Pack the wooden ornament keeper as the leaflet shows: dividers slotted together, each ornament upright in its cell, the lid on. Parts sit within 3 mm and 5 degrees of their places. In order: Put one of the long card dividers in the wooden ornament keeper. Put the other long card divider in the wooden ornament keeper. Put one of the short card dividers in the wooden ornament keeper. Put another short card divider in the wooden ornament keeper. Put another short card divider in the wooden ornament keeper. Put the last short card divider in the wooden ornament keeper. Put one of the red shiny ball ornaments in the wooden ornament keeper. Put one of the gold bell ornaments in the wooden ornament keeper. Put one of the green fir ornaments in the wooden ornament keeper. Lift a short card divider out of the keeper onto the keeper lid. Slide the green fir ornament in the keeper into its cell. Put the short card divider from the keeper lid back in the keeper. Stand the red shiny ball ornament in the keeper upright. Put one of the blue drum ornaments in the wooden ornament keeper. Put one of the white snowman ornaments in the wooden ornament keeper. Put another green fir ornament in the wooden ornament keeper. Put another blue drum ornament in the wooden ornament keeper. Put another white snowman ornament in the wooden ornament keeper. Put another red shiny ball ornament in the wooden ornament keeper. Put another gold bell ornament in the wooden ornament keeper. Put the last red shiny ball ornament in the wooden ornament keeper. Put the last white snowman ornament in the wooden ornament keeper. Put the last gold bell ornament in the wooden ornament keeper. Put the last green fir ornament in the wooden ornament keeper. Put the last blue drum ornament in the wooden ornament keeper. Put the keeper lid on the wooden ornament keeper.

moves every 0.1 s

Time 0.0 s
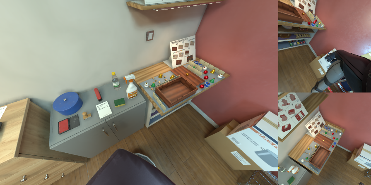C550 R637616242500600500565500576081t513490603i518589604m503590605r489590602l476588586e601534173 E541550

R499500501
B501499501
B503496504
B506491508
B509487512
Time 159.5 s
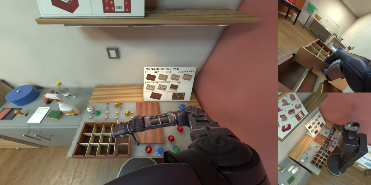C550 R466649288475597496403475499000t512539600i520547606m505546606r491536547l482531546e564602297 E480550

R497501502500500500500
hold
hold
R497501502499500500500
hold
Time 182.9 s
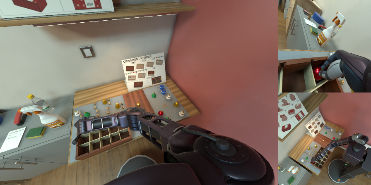C550 R408655300495600502413494550000t513530605i514548606m505536558r492534551l482534546e497599293 E480550

hold
hold
hold
Rt501504499i500497499
Rt501500500i500499500
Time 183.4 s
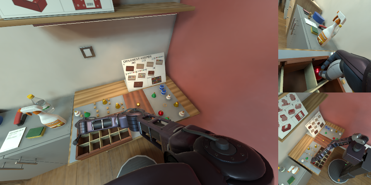C550 R408656300494600502413494550000t513529605i514548606m505536558r492534551l482534546e497599292 E480550

Rt500498500i500502500
Rt500496500i500504500
Rt499494499i499506499m500500501r500500501l500500501
Rt500496500m500500502r500500502l500499502
Rt500499500i499502500m500500504
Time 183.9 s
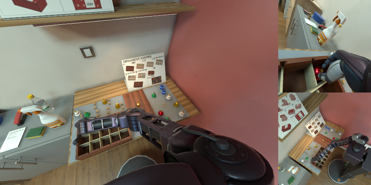C550 R408656300494600503413494550009t513524605i513554605m505536559r492534552l482533547e497599292 E480550

Rm500500502r500500502l501499502
Rm500500502
Rr500500502l500500502
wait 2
R501491500r500499501
R503480500
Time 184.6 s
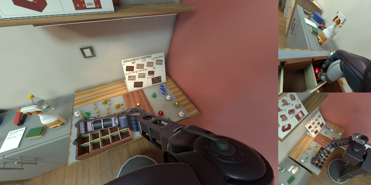C550 R408654300494600503413494550008t513524605i513554606m505536562r492534555l482533550e498599293 E480550

R513471504
R526468508e526491526
R543477514e541494530
R556489517e554498527
R564498520
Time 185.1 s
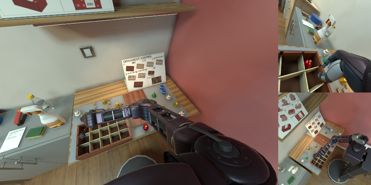C550 R424643305494600503413493550008t513525605i513554606m505536562r492533555l482533550e514596305 E480550

R566500520
R566501520
R566500520e566489509
R566501521e565484505
R566501521e565481500
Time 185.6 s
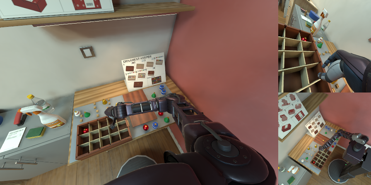C550 R457643316494600503413493550008t513525605i513554606m505536562r492533555l482533550e547593310 E480550

R565501521e563479495
R566500520e561475491
R565500520e557472488
R564500520
R565500521
